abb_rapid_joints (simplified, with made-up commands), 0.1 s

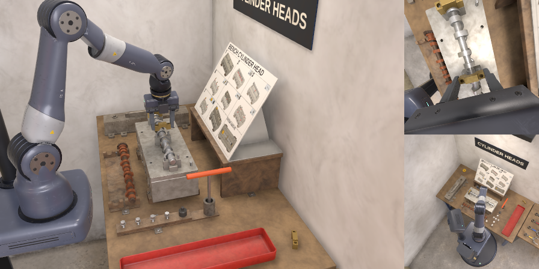R joints -26 28 91 9 58 -70, 441 218 178, 0 14 -99, 100 2 0, 56. Torso joints 545. Base. Camera 284 -941 793, 22 84 -49, 97 -26 -1
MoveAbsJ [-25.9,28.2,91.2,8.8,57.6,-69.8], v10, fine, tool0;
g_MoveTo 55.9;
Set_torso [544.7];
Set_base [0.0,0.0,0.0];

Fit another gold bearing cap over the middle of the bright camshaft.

MoveAbsJ [-26.1,28.9,91.0,8.3,57.7,-69.3], v30, fine, tool0;
g_MoveTo 44.9;
Set_base [0.0,0.1,0.0];
